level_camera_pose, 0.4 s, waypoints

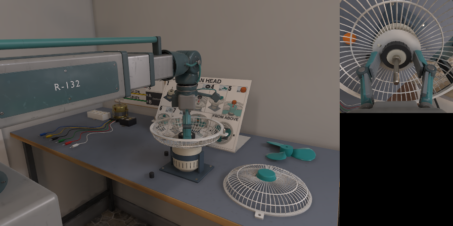R 49 280 747, 0 100 0, -4 0 -100, 62. Base. Camera 412, -1 27 96, 100 2 0
R512570437500600500496500400062 B500500500

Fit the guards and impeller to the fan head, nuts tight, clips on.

R512570437500600500563500422062
